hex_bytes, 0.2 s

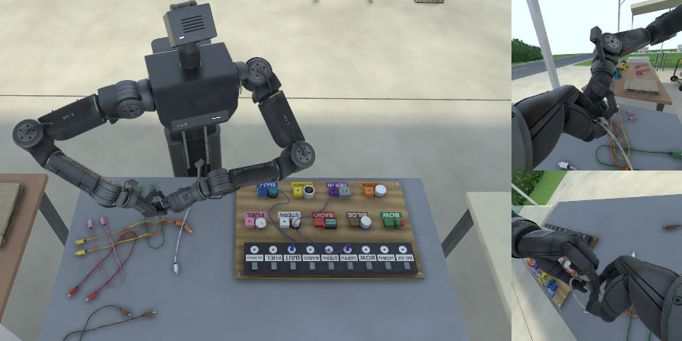R -259 1214 798, 62 39 68, 39 60 -70, 3, tips 14 27 91, 15 48 92, 6 37 56, -8 35 49, -18 34 45. L -252 1199 792, -56 75 36, 71 20 68, 5, tips 13 -26 104, 13 -51 106, 5 -37 62, -8 -33 55, -18 -33 50. Base. Camera 1436, 2 79 61, 100 -3 0

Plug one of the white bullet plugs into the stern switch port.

800800800800800800FFF800800800800800800800800800800800800800800800800800800800800800FBD7FF803801802812801800800800800800800800800800800800800
